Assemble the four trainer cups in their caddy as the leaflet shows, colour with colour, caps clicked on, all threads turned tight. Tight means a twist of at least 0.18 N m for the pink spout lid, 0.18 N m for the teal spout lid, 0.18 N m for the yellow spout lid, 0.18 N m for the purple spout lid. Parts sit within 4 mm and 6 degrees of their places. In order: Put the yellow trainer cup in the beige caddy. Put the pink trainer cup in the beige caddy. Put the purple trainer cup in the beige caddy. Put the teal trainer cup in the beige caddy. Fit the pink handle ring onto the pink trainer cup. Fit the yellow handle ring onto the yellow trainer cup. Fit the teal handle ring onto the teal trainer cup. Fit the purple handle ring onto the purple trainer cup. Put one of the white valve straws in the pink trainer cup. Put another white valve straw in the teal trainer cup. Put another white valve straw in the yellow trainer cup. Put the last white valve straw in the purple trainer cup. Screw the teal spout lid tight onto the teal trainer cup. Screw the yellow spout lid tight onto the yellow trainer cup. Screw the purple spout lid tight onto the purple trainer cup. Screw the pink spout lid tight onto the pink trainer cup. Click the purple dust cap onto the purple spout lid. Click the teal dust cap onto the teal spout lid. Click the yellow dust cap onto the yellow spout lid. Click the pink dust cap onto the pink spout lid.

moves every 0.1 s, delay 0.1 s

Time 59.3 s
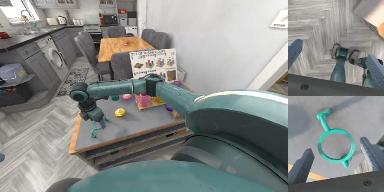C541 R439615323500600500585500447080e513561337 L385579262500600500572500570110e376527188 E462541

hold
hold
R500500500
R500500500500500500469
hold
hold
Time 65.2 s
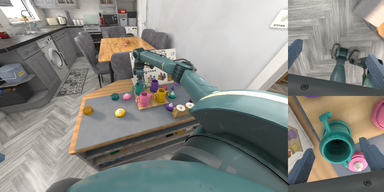C541 R497599402501600501515501401078e547548345 L385580262500600500572500570110e376527188 E462541

R549484514504484496500
R553492516504483496500
R554498516504482496500
R554501516504482495500
R554503515504482495500e530495492
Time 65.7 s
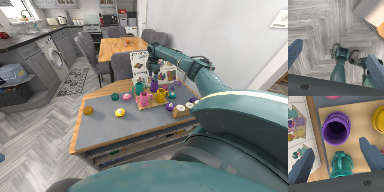C541 R524595409507599510545506411078e563546343 L385580262500600500572500570110e376527188 E462541

R554505515504482495503
R554506516504482494500
R554508516504482494500
R553509516503483494500
R554511516503483493503
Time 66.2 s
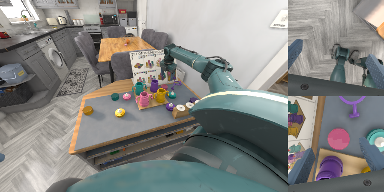C541 R549598416511598518569505428080e574545339 L385579262500600500572500570110e376527188 E462541

R552513515503483493500
R547516513503485493500
R536517511502488495500
R522514507501493497500
R509507503501497498500
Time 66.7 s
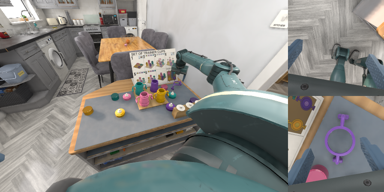C541 R572605423515596525586500448081e579547336 L385579262500600500572500570110e376527188 E462541

hold
hold
hold
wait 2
R500510500
R500520500
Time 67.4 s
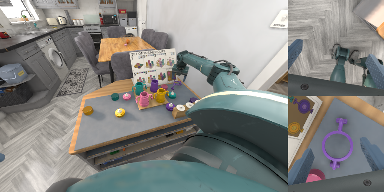C541 R573606424516595526586499449081e579548336 L385579262500600500572500570110e376527188 E462541

R500525500
R500522500
R499515500
R499509500
R500504500
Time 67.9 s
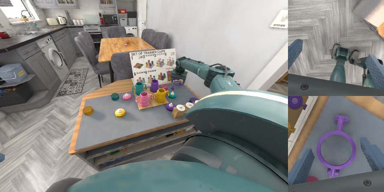C541 R573617423516595526586499449081e577551336 L385579262500600500572500570110e376527188 E462541

hold
hold
R500499500500500500469
hold
R500500500
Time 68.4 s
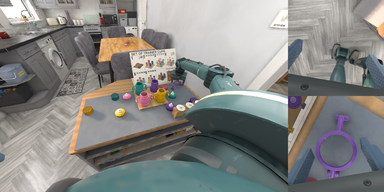C541 R573618423516595526586499449076e577552336 L385579262500600500572500570110e376527188 E462541

hold
hold
hold
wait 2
R500491500
R499479500e505489498
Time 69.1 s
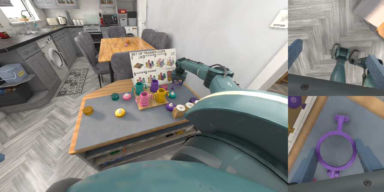C541 R573617423516595526586499449062e578551336 L385579262500600500572500570110e376527188 E462541

R493466498500501501500e507483499
R484461495500503501500e506484499
R474460493500506500500e500489502
R466464491499508500500
R460469489499509500500
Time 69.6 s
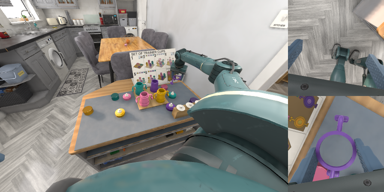C541 R565600421517595525583500444062e579545336 L385579262500600500572500570110e376527188 E462541

R458473488500509500500
R455477487500510500500
R453482487500510500500
R451490487499511500500
R451497487500511500500e473499510
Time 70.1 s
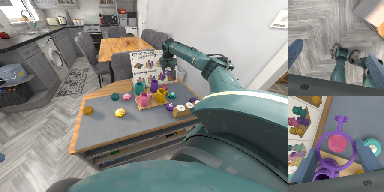C541 R542587415522595522572500431062e570543341 L385580262500600500572500570110e376527188 E462541

R454511487500510500500e475501508
R461523489500508500500e476507507
R475529493499505500500
R487529496500503500500
R496518499
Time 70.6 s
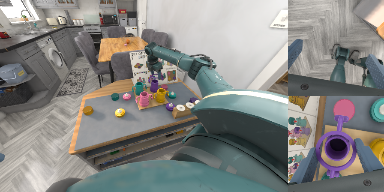C541 R523596410525595518561499421062e560546343 L385580262500600500572500570110e376527188 E462541

R499507500
R500500500
hold
R500501500
R500505500
R500510500
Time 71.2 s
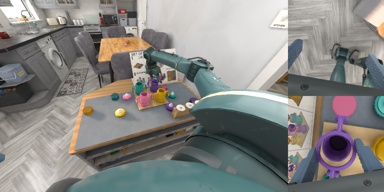C541 R523599410525595518561499421062e559547343 L385580262500600500572500570110e376527188 E462541

R500512500
R500511500
R500511500
R500511500
R500510500
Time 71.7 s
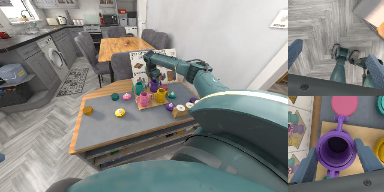C541 R523605409525595518561499421062e559549343 L385580262500600500572500570110e376527188 E462541

R500507500
R500504500
hold
R500502500
hold
R500502500499500500515
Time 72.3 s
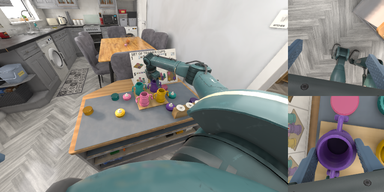C541 R523607410525595519561499421062e559551343 L385580262500600500572500570110e376527188 E462541

hold
hold
hold
R500498500
R500489500
R501477499
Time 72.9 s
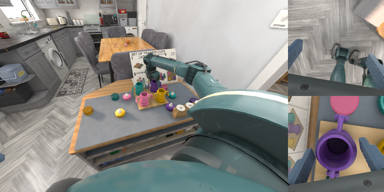C541 R523607409525595518561499421077e559550343 L385580262500600500572500570110e376527188 E462541

R506466489499500502500
R512463477498500503490
R520470464497500504500e542487488
R524479455496500505482e550488481
R526488450495501506500
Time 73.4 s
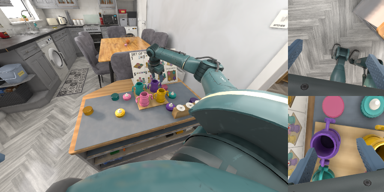C541 R529592399521597516561500421063e575544338 L385580262500600500572500570110e376527188 E462541

R527493448495501506485
R527497448495501506500
R527500448494501506485
R527503447494501506500
R526505447495500506500
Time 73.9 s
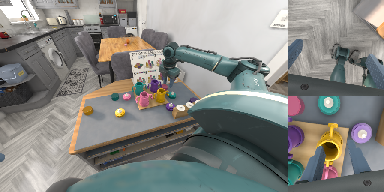C541 R541589375512599509560500420035e595541325 L385579262500600500572500570110e376527188 E462541

R526507448495500505500
R526510450494501505500
R521514459495501505500e524491459
R515516469496500504500e515493469
R508511483e508497483
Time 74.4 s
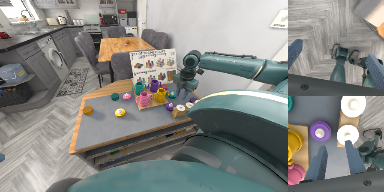C541 R555594349502600501559500420031e613534300 L385580262500600500572500570110e376527188 E462541

Re503499494
hold
hold
R500510500
R500519500
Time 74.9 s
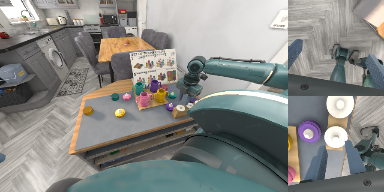C541 R556596346501600499560499420031e614533299 L385580262500600500572500570110e376527188 E462541

R500523500
R500520500
R500515500
R500509500
hold
